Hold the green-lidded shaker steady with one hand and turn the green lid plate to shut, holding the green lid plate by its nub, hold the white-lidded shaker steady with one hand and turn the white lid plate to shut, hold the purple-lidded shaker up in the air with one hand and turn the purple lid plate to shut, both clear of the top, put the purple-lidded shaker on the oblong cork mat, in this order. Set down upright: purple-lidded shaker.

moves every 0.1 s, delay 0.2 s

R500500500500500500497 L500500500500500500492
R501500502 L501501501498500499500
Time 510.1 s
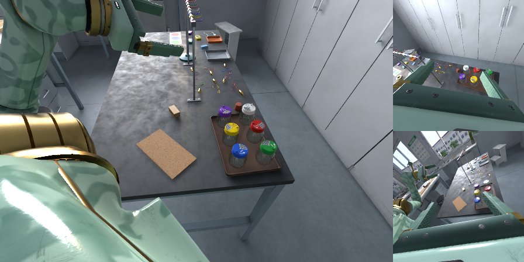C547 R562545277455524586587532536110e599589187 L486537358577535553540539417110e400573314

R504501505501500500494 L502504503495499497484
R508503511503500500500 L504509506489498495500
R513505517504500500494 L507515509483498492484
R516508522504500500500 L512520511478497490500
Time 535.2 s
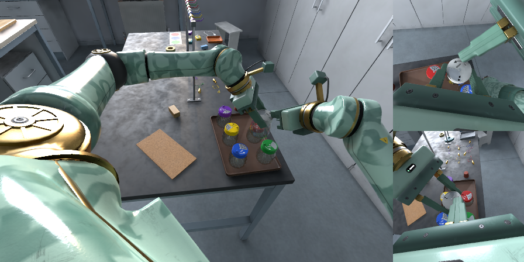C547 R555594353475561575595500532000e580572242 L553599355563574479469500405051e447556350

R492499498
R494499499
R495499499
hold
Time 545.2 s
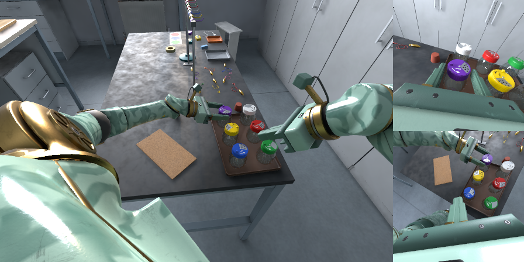C547 R539589327453577544568500574000e591563238 L531625395594528520520500402060e434585333

L501501500
hold
hold
L500499499500499500480
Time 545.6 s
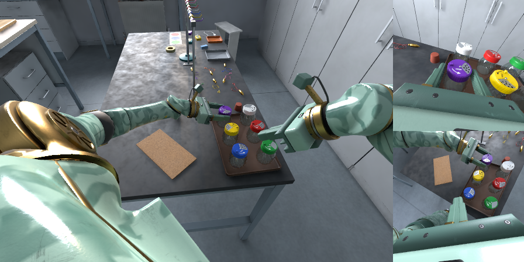C547 R539589327453577544568500574000e591563238 L532626395594528520520500402060e435586333

hold
L500499500500500500500
hold
hold
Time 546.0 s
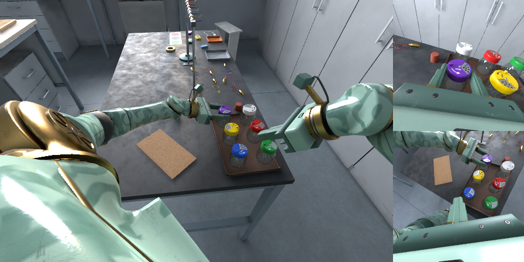C547 R539589327453577544568500574000e591563238 L532626395594528520521500402051e435586333

hold
L500493499
L500484500
L500471500
L500460499
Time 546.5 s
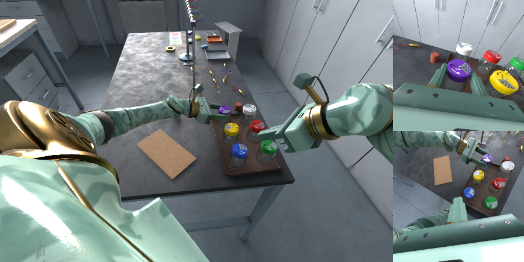C547 R539589327453577544568500574000e591563238 L532624395594528520521500402051e433584333

L500452494
L501451487
L502462478
L502475468
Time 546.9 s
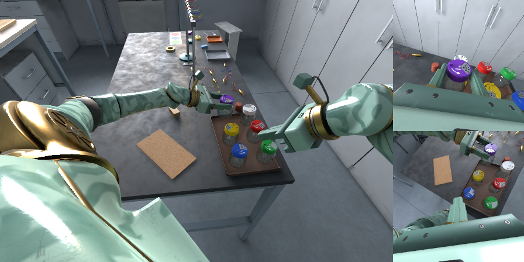C547 R539589327453577544568500574000e591563238 L532607393594528520521500402051e425571337

R499499499500499500500 L503487456
L503495447500501499500
R500499499 L504498442
L504499440501501499500
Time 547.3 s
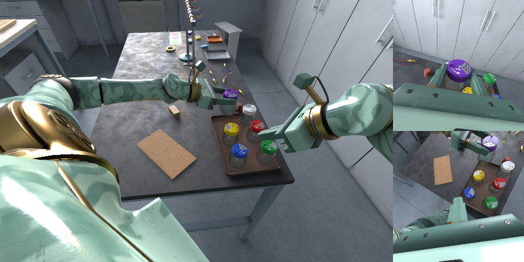C547 R539589327452577543567500574000e591562238 L532598378594528520521500402051e417561337

L504499440
R500499500500499500500 L504499443
L503499450
L502499458
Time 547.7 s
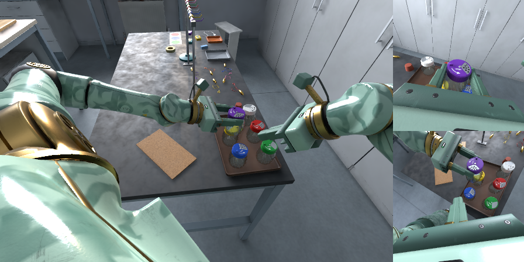C547 R539589327452577543567500574000e591562238 L533598353594528520521500402051e414556337

L502499469
L502499479
L501500488
hold
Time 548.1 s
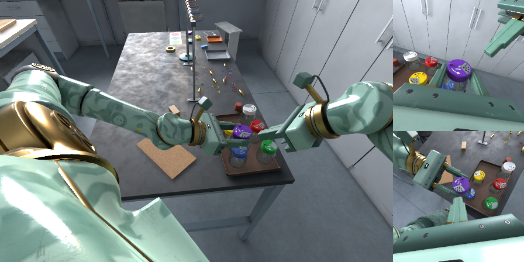C547 R539588327452577543566500575000e591562238 L534598337594528520521500402051e415559337

L500499498
hold
hold
hold
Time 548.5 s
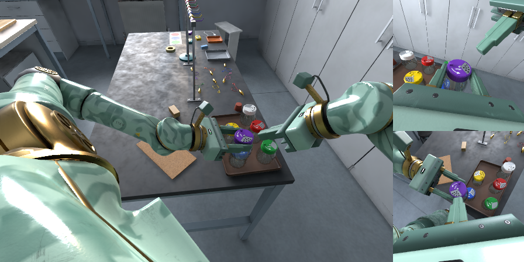C547 R539588327452577543566500575000e591562238 L534598334594528520520500402051e415559337

R492501505
R484502511
R475504517
R471505520500501499500
R475506517
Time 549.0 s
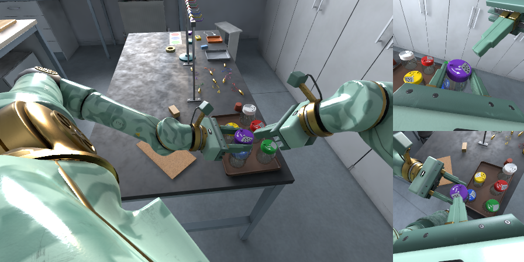C547 R535589331452577543566500575000e586562243 L534598334594528520520500402051e415559337

R483506512
R491507506
R497507502
R499505500
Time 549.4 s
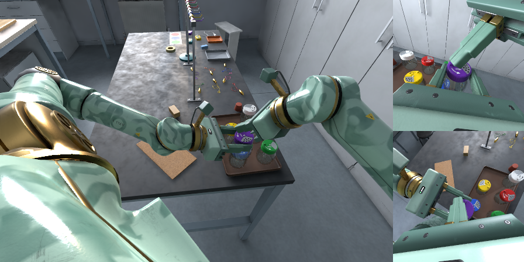C547 R525593337453577543567500574000e578562248 L534598334594528520520500402051e415559337

R500503500
R500502500
hold
R500500499
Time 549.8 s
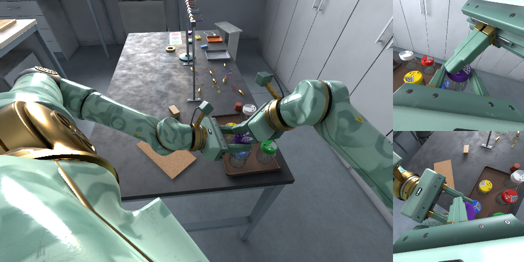C547 R525594338453577543567500574000e578563248 L534598334594528520520500402051e415559337

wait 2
R501499500
R502499501
R505499503
R507499504
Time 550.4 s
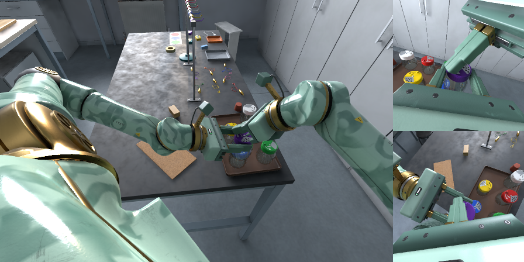C547 R525594338453577543567500574000e578563248 L534598334594528520520500402051e415560337

R509499504
R510499505
R510500505 L500499499
R511500503
